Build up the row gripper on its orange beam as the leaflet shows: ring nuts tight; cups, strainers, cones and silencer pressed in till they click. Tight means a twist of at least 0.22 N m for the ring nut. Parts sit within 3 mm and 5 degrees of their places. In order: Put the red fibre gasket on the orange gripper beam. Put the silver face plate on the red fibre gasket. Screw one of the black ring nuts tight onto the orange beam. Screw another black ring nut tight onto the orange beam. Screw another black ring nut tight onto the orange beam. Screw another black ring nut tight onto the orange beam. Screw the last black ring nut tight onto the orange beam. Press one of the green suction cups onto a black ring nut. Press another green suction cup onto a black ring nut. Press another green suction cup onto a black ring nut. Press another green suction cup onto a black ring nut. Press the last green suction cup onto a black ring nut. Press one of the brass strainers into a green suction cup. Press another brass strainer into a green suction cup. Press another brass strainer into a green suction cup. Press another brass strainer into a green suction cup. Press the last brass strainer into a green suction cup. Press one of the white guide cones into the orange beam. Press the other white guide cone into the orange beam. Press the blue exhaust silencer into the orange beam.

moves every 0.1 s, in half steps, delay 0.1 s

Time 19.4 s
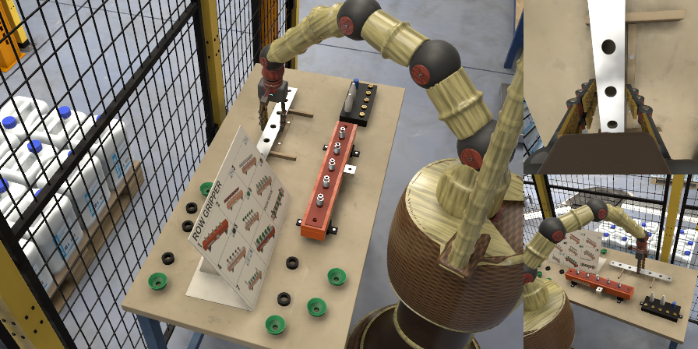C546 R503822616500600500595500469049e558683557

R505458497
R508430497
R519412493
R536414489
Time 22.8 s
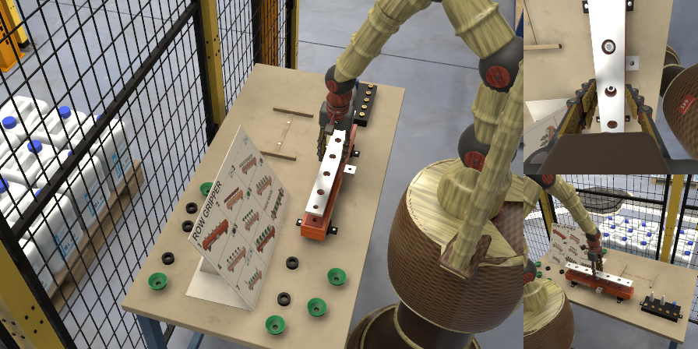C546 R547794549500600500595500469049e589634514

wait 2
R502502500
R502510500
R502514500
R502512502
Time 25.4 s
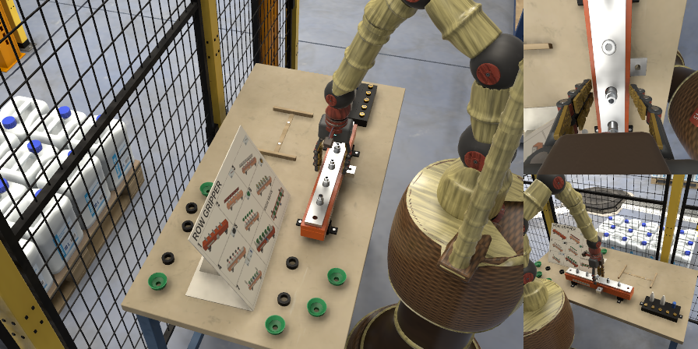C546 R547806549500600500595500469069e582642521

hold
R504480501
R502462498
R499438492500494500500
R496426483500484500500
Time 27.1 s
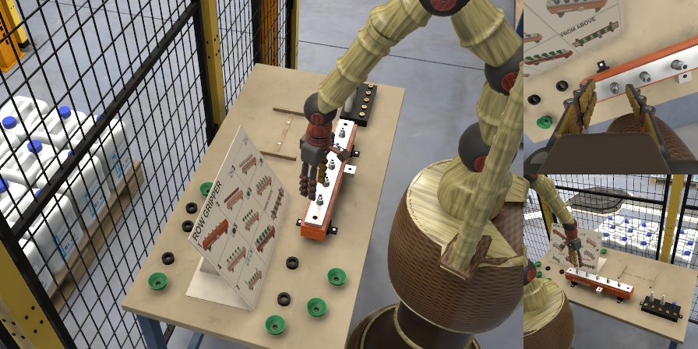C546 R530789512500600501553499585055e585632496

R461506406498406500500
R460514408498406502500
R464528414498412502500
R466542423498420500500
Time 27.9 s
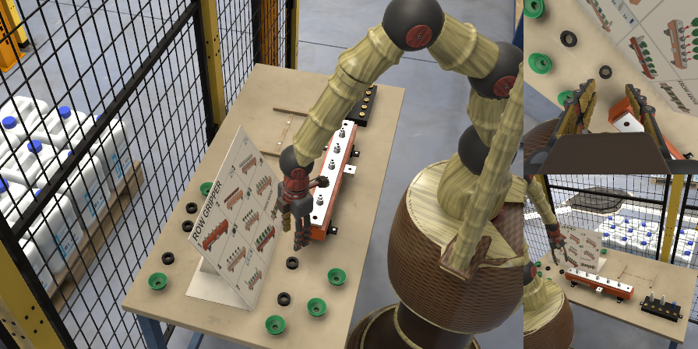C546 R515802479501600501443500582055e567642481

R500544488498488502500
R501528496
R502512500500498502500
hold
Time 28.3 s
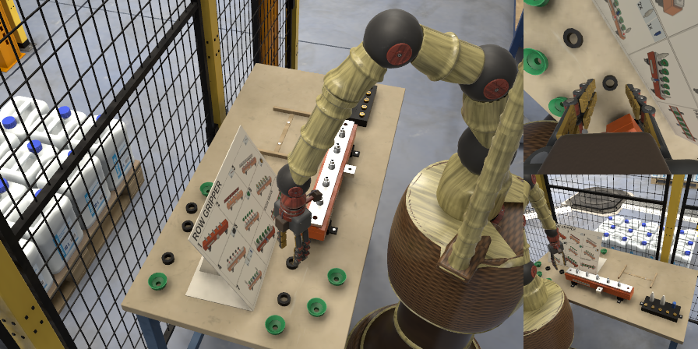C546 R513812476500600500434500575056e560648479

hold
hold
R504512501
R506526501
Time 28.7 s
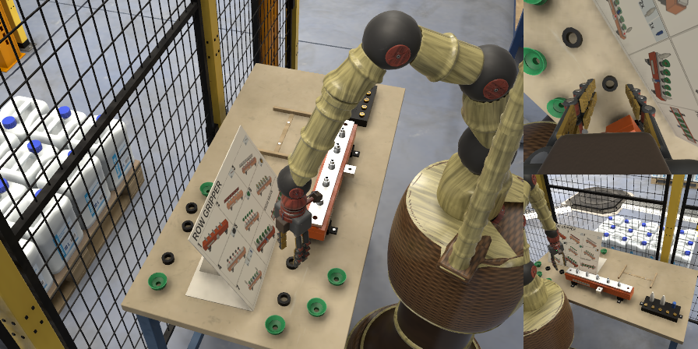C546 R514813476500600500433500575056e559649479

R506538499
R504540499
R504536501
R504524501
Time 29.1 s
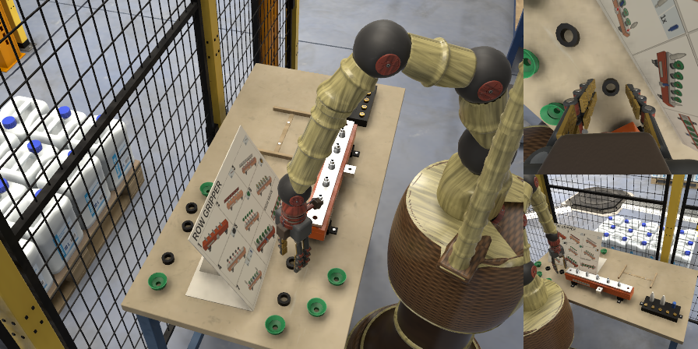C546 R514821476500600500433500575056e555654478

hold
R502500500
hold
R502496500500500500467
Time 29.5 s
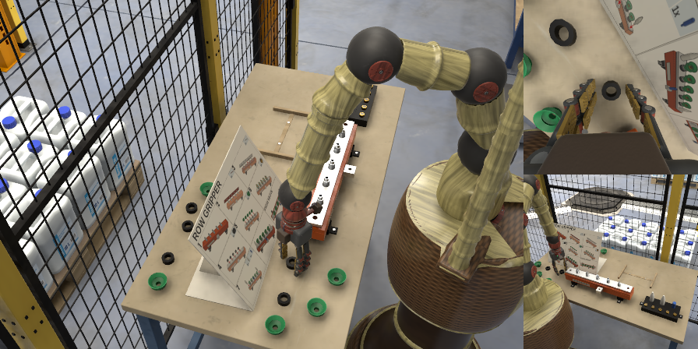C546 R514824476500600500433500575055e553657478

R502496500
hold
hold
hold
hold
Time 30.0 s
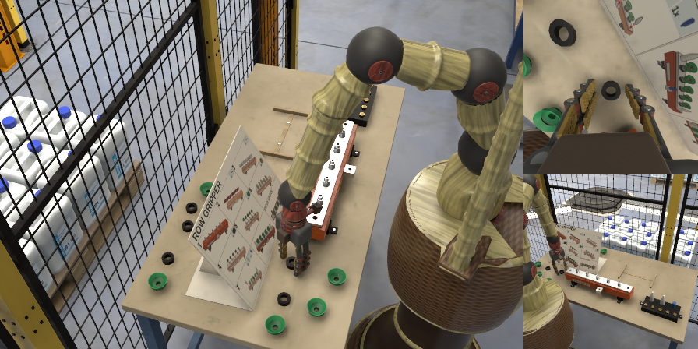C546 R514825476500600500433500575052e553657478

hold
hold
hold
hold
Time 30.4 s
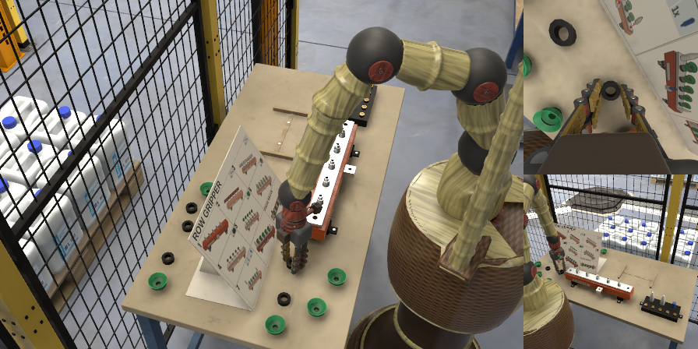C546 R514825476500600500433500575034e553657478

hold
hold
R502480500
R504460501
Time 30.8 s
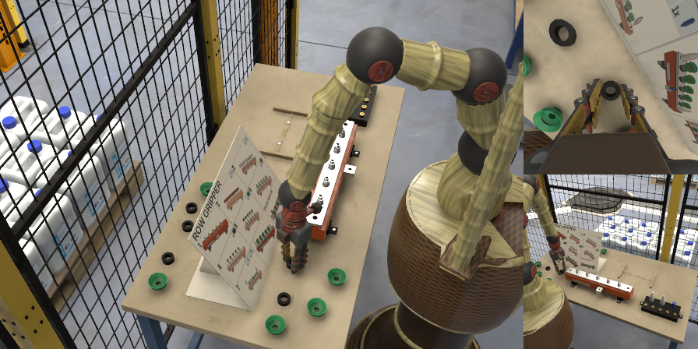C546 R514825476500600500433500575033e553657478

R504432503500496502500
R509416507500492500500
R512406516500478500500
R518412529500462498500
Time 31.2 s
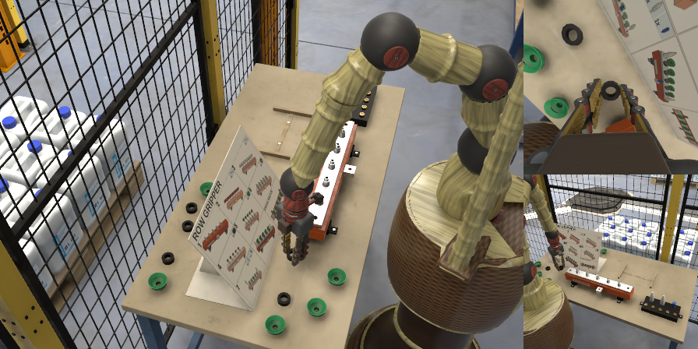C546 R515813477499600500431499573033e561648479

R525426540500446498500
R528440548500434498500
R531456553502428498500
R533468555502426498500
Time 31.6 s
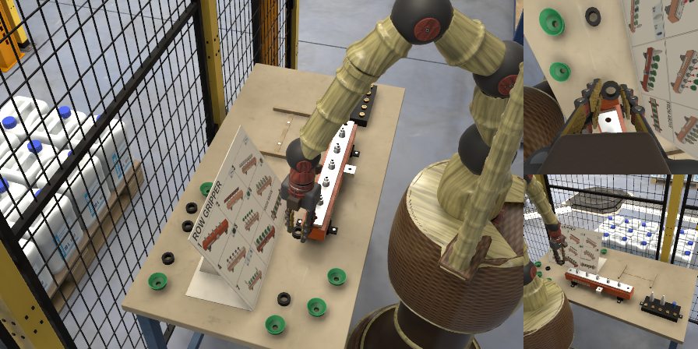C546 R518798483499600499413500550033e574637484

R533476555502424498500
R533478555502424500500
R534480559502420500500
R538484562504416501500
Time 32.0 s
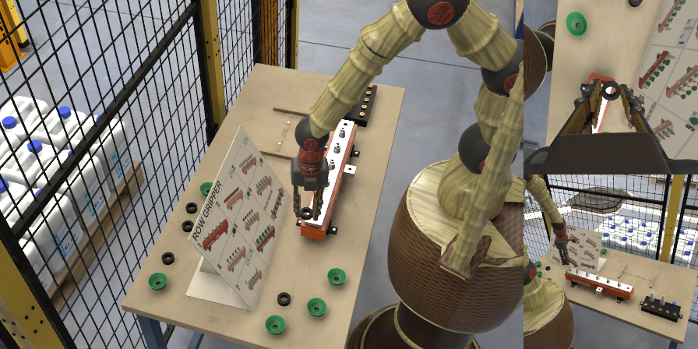C546 R525792495500600499400500491033e581633489

R538490562504416499500
R534496557502422498500
R528500546502434498500
R523504538502448500500
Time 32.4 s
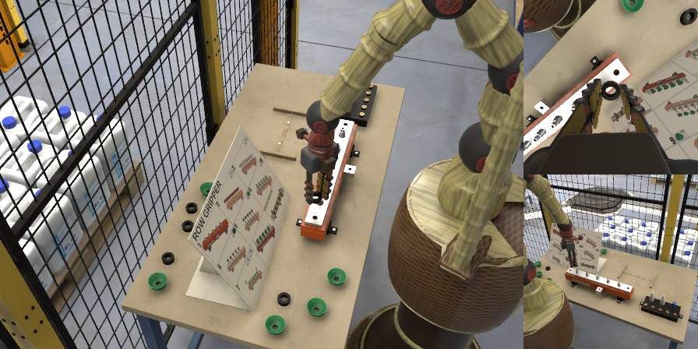C546 R532790508500600499422499437033e586631494

R517506525502466500500
R512506514502480500500
R507504507502490500500
hold
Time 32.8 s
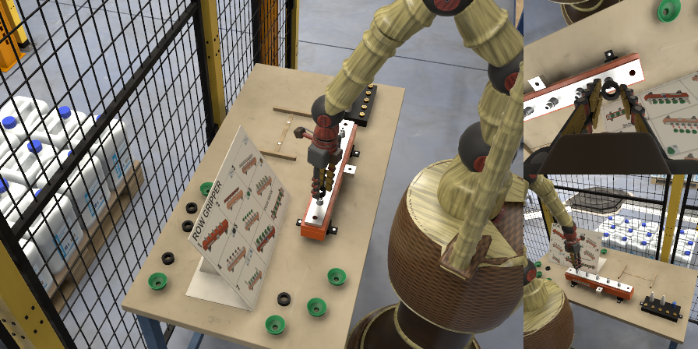C546 R535791513500600500442500418033e587632497

hold
hold
R504508501500496500500
R506518501500492500500
R506524501500492500500
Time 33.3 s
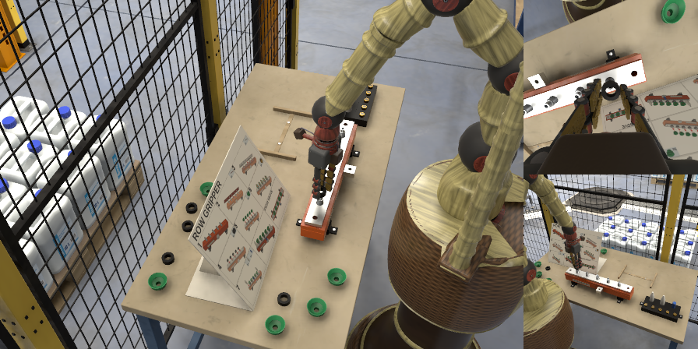C546 R535792514500600500444500417033e586632497

R504520501
R504520501
R504518501
R504518501
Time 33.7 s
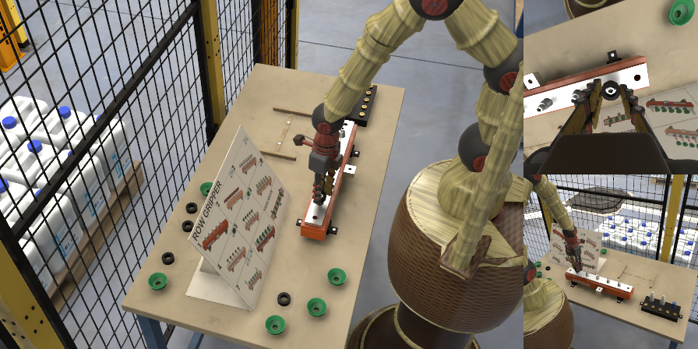C546 R536798514500600500447500415033e582635498

R502516500500504500500
R502510500500528500500
R502502500500556500500
R502500500498582502500
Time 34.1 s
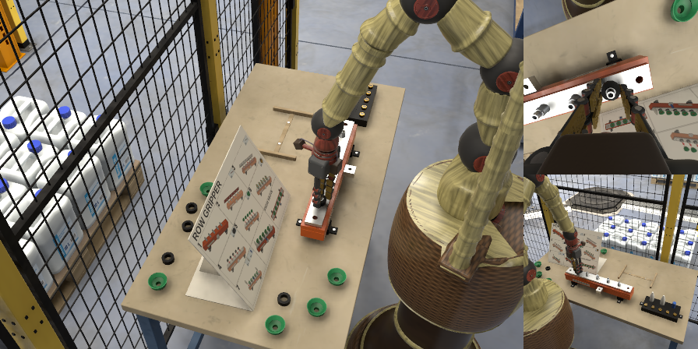C546 R536801514500600500441501419033e579637499

R502500500498602502500
R504500501498612502500
R504500501498614502500
R504500501498612502500
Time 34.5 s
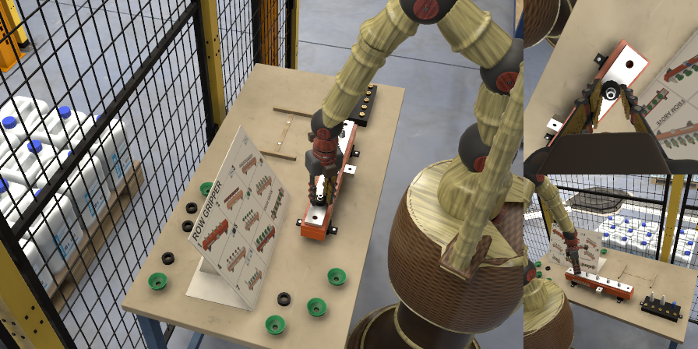C546 R536801514501600501403501475032e579637499

R504500501498612502500
R504500501500614502500
R504500501500614502500
R506500501499614504500
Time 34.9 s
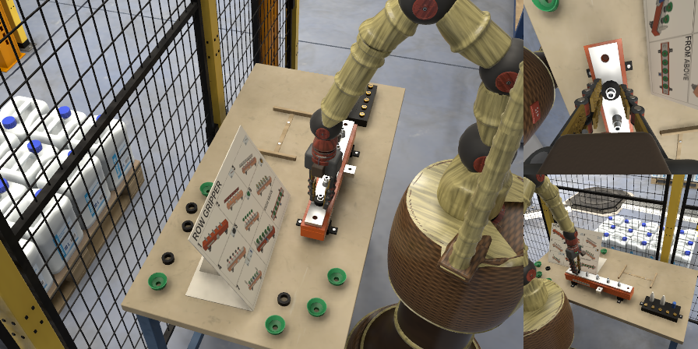C546 R535801514501600500415501553032e578637499

R506500501499614504500
R506500501500614502500
R506500501500614502500
R506500501500612502500
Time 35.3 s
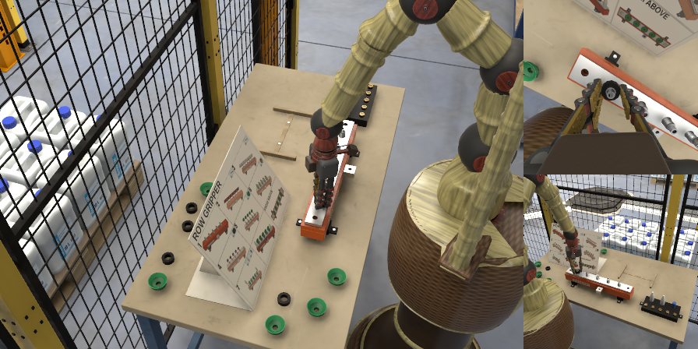C546 R535801514500600500481500598032e579637499

R506500499500614500500
R506500499500614500500
R506500499498614502500
R506500499498612502500
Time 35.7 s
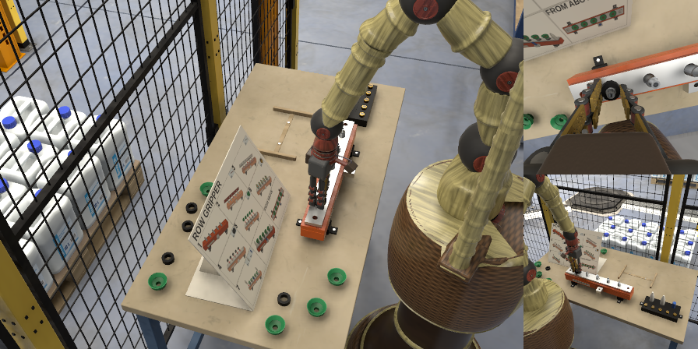C546 R535801514500600500558500581032e579637499

R506500499498612502500
R504500499498614502500
R504500499498614502500
R504500499498614502500
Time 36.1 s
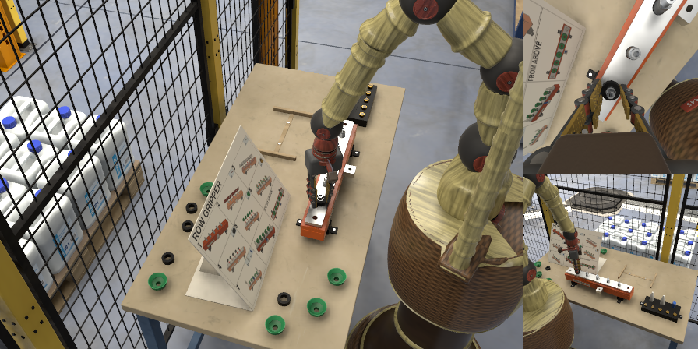C546 R535801514501600501599499513032e579637499

R504500499498614502500
R504500499497614504500
R504500499499614504500
R504500499500612502500
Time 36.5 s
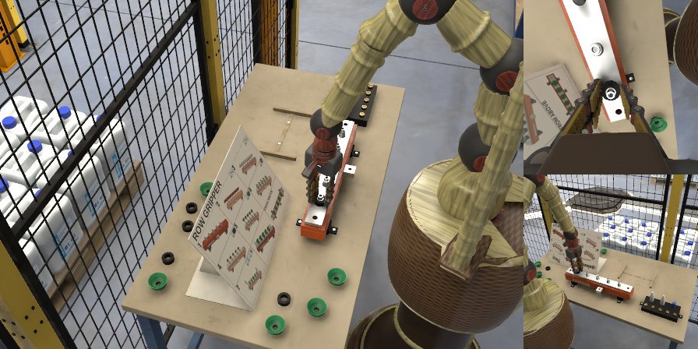C546 R536802514501600500584499445032e579638499

R502500498500610502500
R502500498500596502500
R502500498500574502500
R502500498500542502500
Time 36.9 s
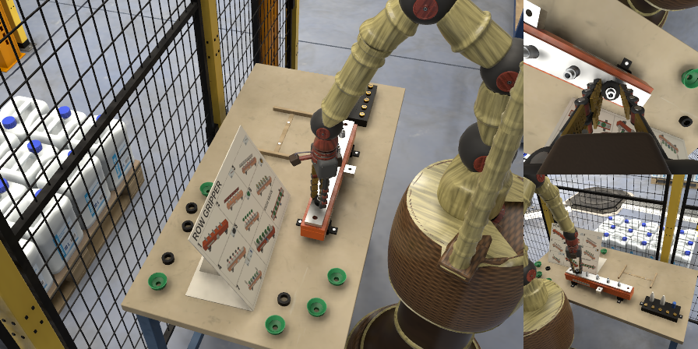C546 R536802514501600500519500402032e579638499

R502500498500516502500
hold
hold
R502500500500502502511
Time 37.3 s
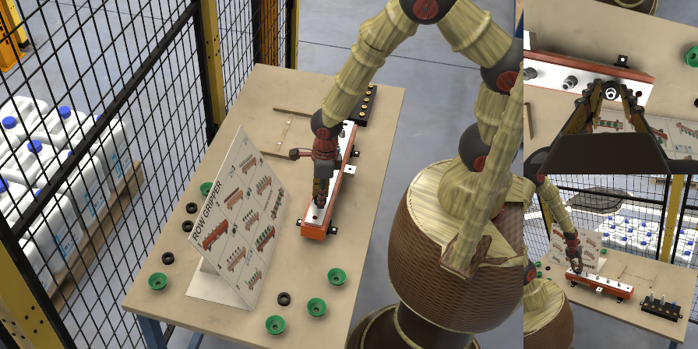C546 R536802514501600500494500400032e579638499

hold
hold
hold
hold
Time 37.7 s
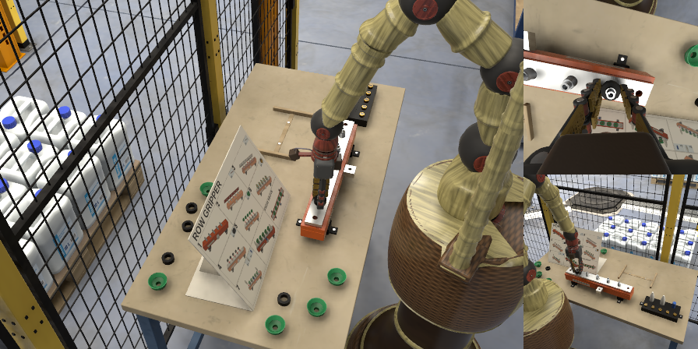C546 R535802514500600500493500400038e579638500

hold
R504496499500484500500
R504496499502458500500
R502496500502430500500
